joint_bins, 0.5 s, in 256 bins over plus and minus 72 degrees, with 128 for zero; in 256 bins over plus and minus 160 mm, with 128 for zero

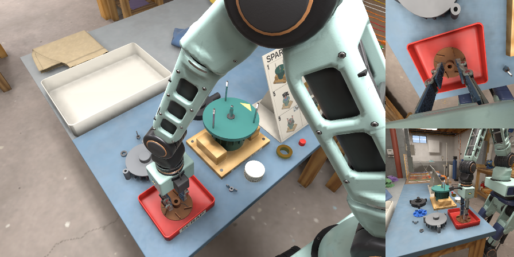R joints -25 34 4 123 -6 22 25, 380 189 40, 1 0 -100, 14 -99 0, 35. Torso joints 397. Base. Camera 65 292 724, 57 -30 -76, -50 -87 -3

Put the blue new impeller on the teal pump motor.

130 119 129 127 130 138 128 64 128 128 128 128
